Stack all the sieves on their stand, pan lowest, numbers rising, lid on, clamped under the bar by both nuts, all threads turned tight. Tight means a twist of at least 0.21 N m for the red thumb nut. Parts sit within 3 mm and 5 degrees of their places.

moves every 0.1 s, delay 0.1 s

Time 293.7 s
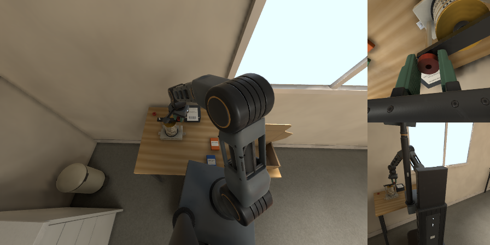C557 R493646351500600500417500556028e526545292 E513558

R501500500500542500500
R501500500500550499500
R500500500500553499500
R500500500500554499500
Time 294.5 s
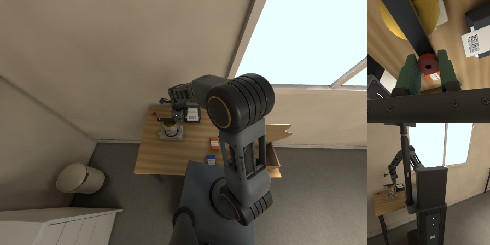C557 R493646351500600500555500583028e526545292 E513558

R500500500500554499500
R500500500500554499500
R500500500500555500500
R500500500500555499500
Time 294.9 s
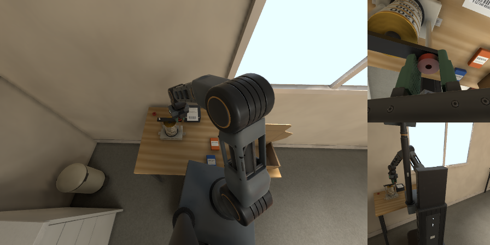C557 R493646351500600500596500527028e526545292 E513558

R501500500500554499500
R501500500500554499500
R501500500500554499500
R501501500500554499500
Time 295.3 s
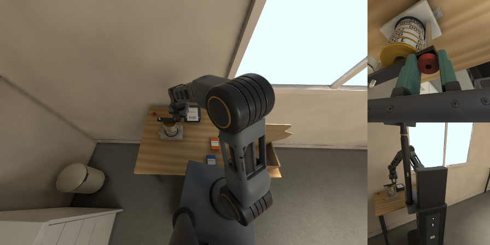C557 R493646351499600500586501448028e526545292 E513558

R501501500500555499500
R501501500500555499500
R501501500499554499500
R501501500499554499500
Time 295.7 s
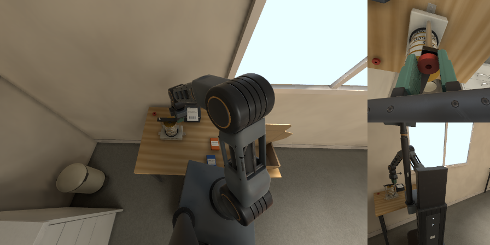C557 R493646351500600500520501402028e526545292 E513558

R501501500499554499500
R501501500499553499500
R501501500500546500500
R501500500500535500510
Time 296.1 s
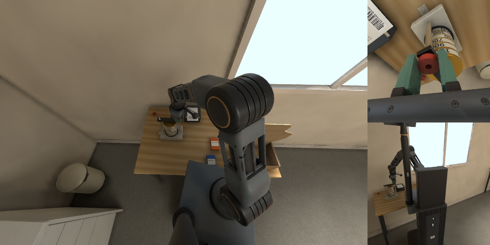C557 R493646351500600500447500415028e526545292 E513558

R501500500500520500500
hold
hold
hold
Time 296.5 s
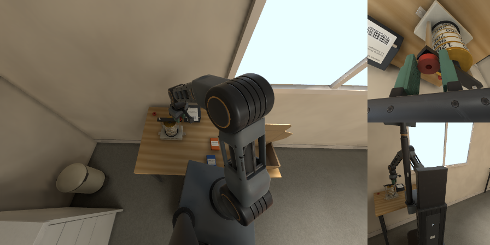C557 R493646351500600500433500426038e526545292 E513558

hold
R500500500500497500500
R500500500500486500500
R500500500500473500500
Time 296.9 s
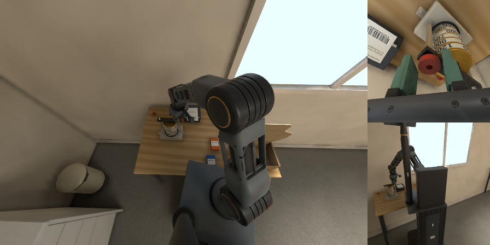C557 R493646351500600500440500420038e526545292 E513558

R500500500500460500500
R500500500500450500500
R500500500499446500500
R500500500499446500500
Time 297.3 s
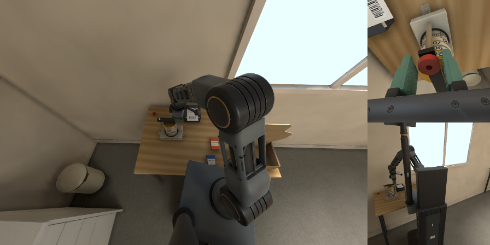C557 R493646351500600500505500400038e525545292 E513558

R500500500500446501500
R500500500500446501500
R501500500500446500500
R500500500500445500500
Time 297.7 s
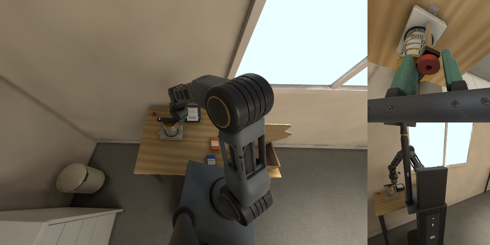C557 R493646351500600500576500435038e526545292 E513558

R500500500500445500500
R500500500500446500500
R500500500500446501500
R500500500500446501500
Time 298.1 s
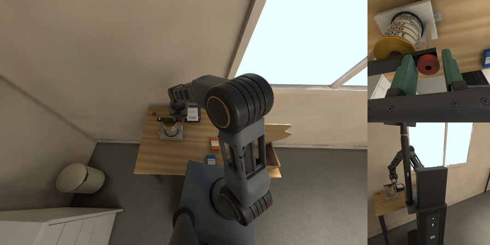C557 R493646351500600500599500512038e526545292 E513558

R501499500500446500500
R500500500500446500500
R500500500500446500500
R500500500500445500500
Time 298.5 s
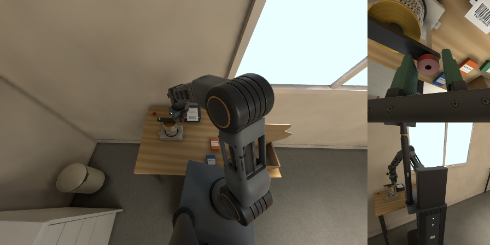C557 R493646351500600500560500580038e526545292 E513558

R500500499500445500500
R500500500500446500500
R500500500500446500500
R500500500500446500500
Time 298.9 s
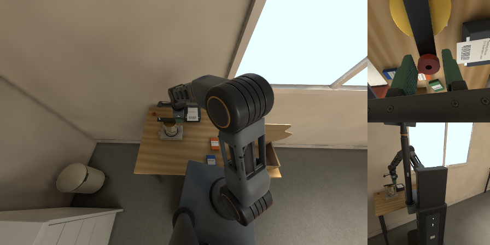C557 R493646351500600500482500598038e526545292 E513558

R500500500500446500500
R500500500500447500500
R501500500500455500500
R501500500500465500500
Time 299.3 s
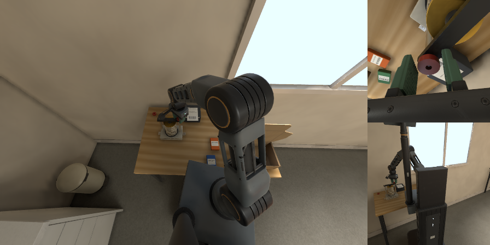C557 R493646351500600500419500559038e526545292 E513558

R500499500500480500500
hold
R500500500
R500500500500500500475
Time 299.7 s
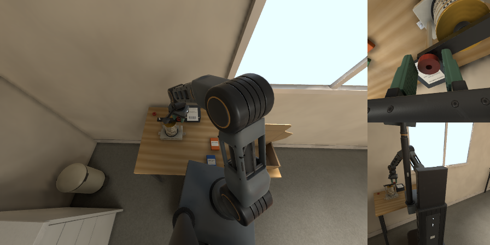C557 R493646351500600500410500543038e526545292 E513558

hold
hold
hold
hold
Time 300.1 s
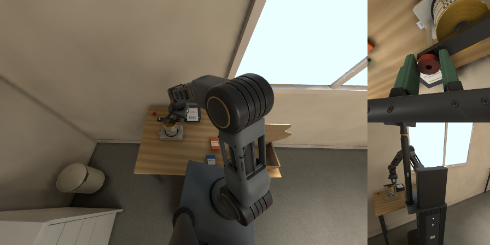C557 R493646351500600500410500543029e526545292 E513558

hold
hold
hold
R501500500500514500500
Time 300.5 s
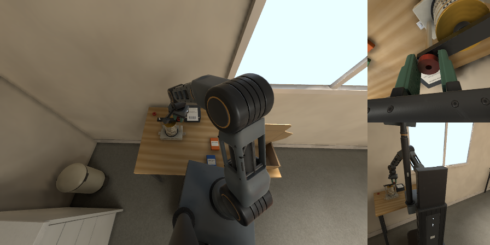C557 R493646351500600500411500545029e526545292 E513558

R501500500500529500500
R501500500500541500500
R500500500500550500500
R500500500500554500500
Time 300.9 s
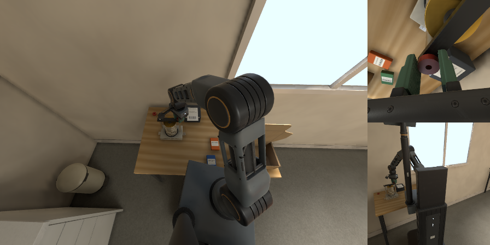C557 R493646351500600500448500586029e526545292 E513558

R500500500500554500500
R500500500500554500500
R500500500500555500500
R501500500500555500500
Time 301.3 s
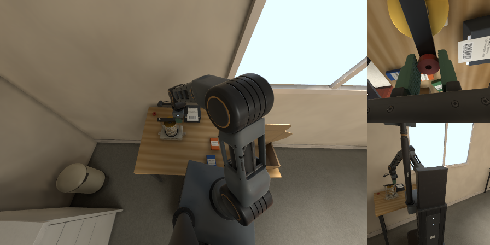C557 R493646351500600500527500596029e526545292 E513558

R501500500500554499500
R501500500500554499500
R501500500500554500500
R501500500500554500500
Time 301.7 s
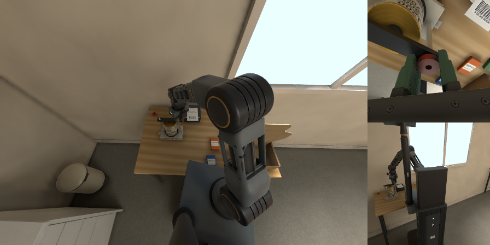C557 R493646351500600500589500546029e526545292 E513558

R501500500500555499500
R501500500500555499500
R501500500500554499500
R501500500500554499500
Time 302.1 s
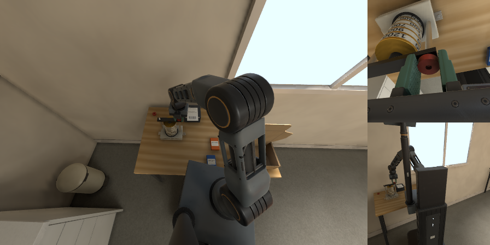C557 R493646351499600500594500466029e526545292 E513558

R501500500500554499500
R501500500500554499500
R501500500500555499500
R501500500500555499500
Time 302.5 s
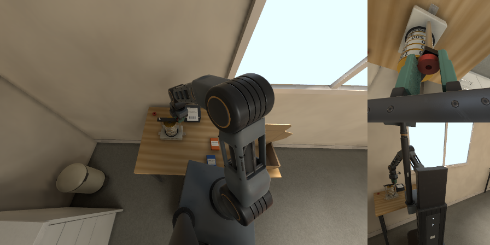C557 R493646351500600500540501408029e526545292 E513558

R501500500499554499500
R501500500499554499500
R501500500500553499500
R501500500500545500500
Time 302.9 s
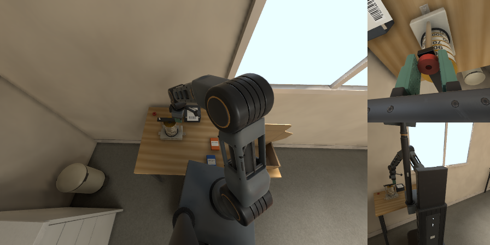C557 R493647351500600500461500408029e526545292 E513558

R501500500500535500510
R501500500500520500509
hold
hold
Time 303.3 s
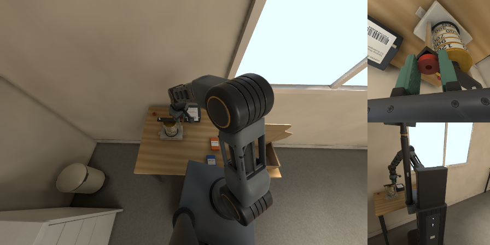C557 R493647351500600500433500426029e526545292 E513558

hold
hold
hold
hold
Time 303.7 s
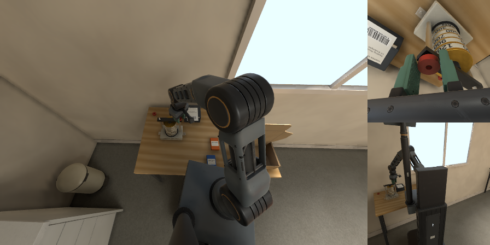C557 R493647351500600500433500426038e526545292 E513558

R500500500500498500500
R500500500500486500500
R500500500500472500500
R500500500500459500500
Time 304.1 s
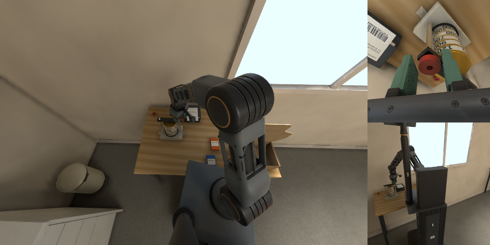C557 R493647351500600500450500413038e526545292 E513558

R500500500500451500500
R500500500500447500500
R500500500500446500500
R500500500499445500500
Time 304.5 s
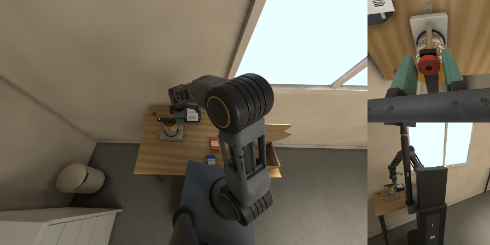C557 R493647351500600500525500403038e526545292 E513558

R500500500499445500500
R500500500500446501500
R500500500500446501500
R500500500500446500500
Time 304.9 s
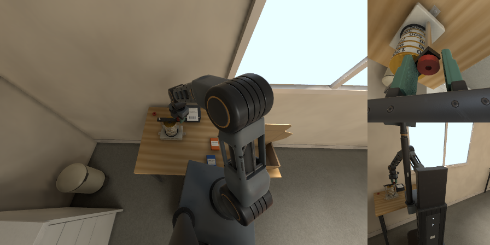C557 R493647351500600500588500452038e526545292 E513558

R500500500500446500500
R500500500500446500500
R500499500500446500500
R500500500500445500500
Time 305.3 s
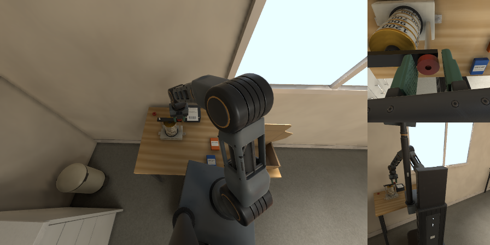C557 R493647351500600500591500541038e525545292 E513558

R500500500500445500500
R500500500499446500500
R500500500499446500500
R500500500500446501500
